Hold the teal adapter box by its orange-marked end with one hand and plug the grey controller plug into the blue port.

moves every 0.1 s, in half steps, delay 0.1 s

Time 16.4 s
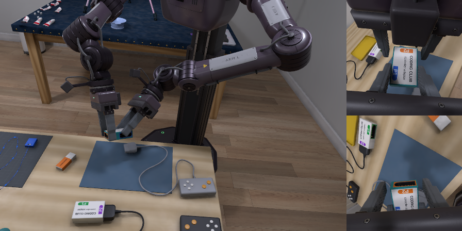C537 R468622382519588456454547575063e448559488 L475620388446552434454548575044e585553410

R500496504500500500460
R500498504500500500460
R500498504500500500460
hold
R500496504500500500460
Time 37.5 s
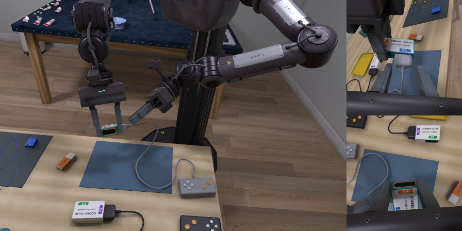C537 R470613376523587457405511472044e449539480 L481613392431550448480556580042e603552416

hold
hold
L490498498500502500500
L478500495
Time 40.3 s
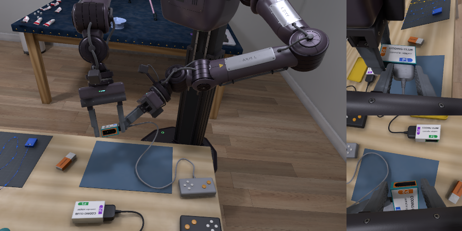C537 R470613376523587457405511472056e449539480 L475616389430551449481556581036e597554414

R495476516
R489460525 L500498504500500502500
R485450531 L500500502502500502500
R485446529 L500506500506498504500
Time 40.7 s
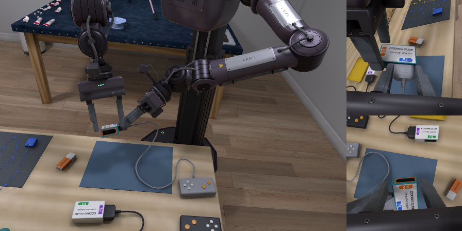C537 R469607379522587457405511472056e441536484 L475616389430550450481555581036e597554414

R489452527 L502512498512494507500
R491462522 L502518496519492513500
R493470518 L502522494523490517500
R495474514 L502524494527490517500
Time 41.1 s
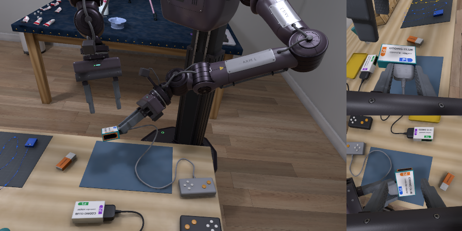C537 R466597384522587457405511472056e436532488 L475619388429551452473544586036e598556415

R493472516 L502526494529490517500
R491468518 L502526494527490519500
R491464522 L502526494527490519500
R491464522 L502526494527490517500
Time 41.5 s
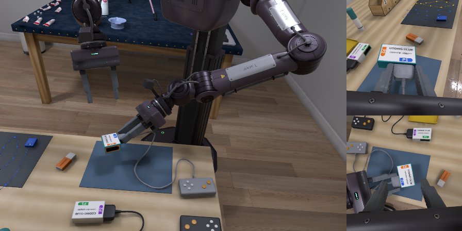C537 R465591387523587457405511472056e432529490 L475626386425551457462520590036e598559416

R493466518 L502530496523490513500
R495476514 L502534498516494509500
R496484510 L500538500510496508500
R498490508 L500536500
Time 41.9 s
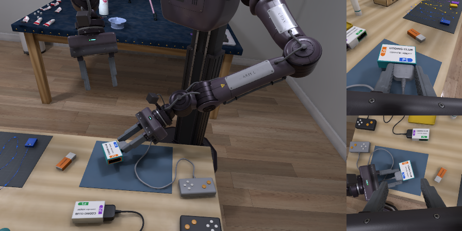C537 R463585390523587457405511472056e430527492 L475633384423550461456502590036e597563418

R498494506 L500530502502498502500
L500518502500500500500
hold
hold
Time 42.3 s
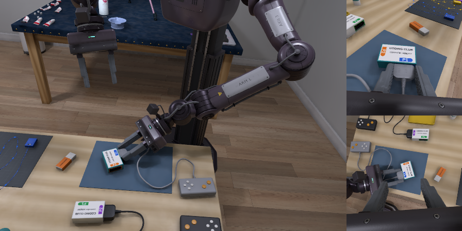C537 R463584391523587457405511472056e430527493 L475639384423550461455500589036e595565418

hold
hold
L502500502
R500500502
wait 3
L500500502500500500517
hold
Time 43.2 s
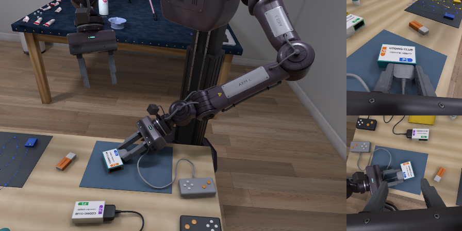C537 R463584390523588457405511472056e430527492 L475639384422550461455501589036e595565418

hold
hold
hold
hold
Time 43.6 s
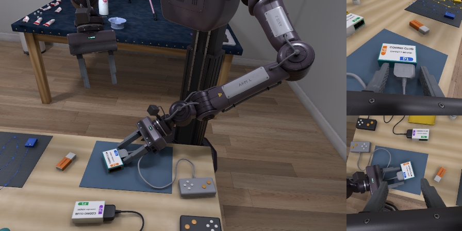C537 R463584390523588457405511472056e430527492 L476639384423550461455500589053e595565418

L502492504
L510482508
L517468511
L523454513
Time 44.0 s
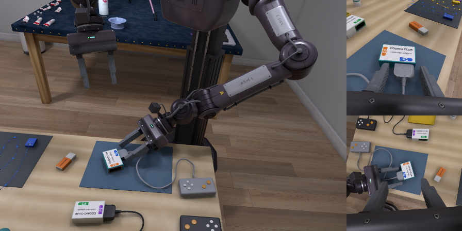C537 R463584390523588457405511472056e430527492 L478635385423550461455500589053e598563418

L527442515
L529432519
R500498504 L529428519
L529428517
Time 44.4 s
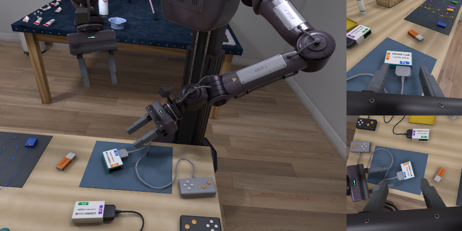C537 R463584390523587457405511472056e430527492 L484622388423550461455500589053e608554419

L525438515
L519450513
L510468510
hold
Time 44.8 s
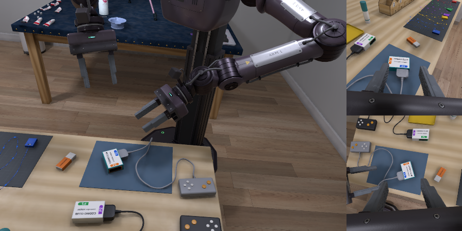C537 R463584390523587457405511472056e430527492 L489611391423550461455501589053e614548421

L500496502
hold
hold
hold
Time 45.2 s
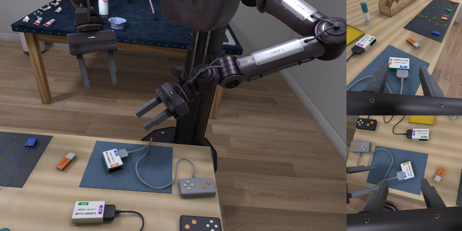C537 R463584390523588457405511472056e430527492 L489611390423550461455500589053e614547421

hold
hold
hold
hold
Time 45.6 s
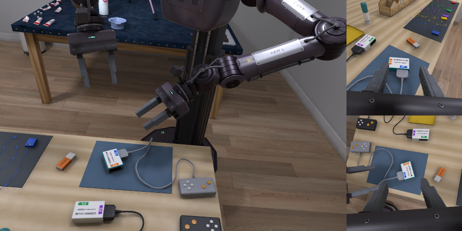C537 R463584390523588457405511472056e430527492 L489611390423550461455500589053e614547421

hold
hold
hold
hold
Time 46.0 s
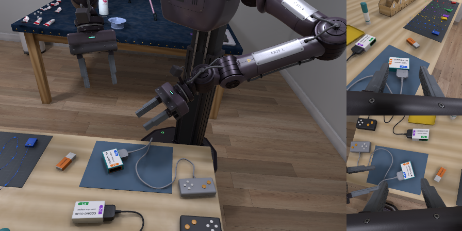C537 R463584390523588457405511472056e430527492 L489611390423550461455500589053e614547421

done
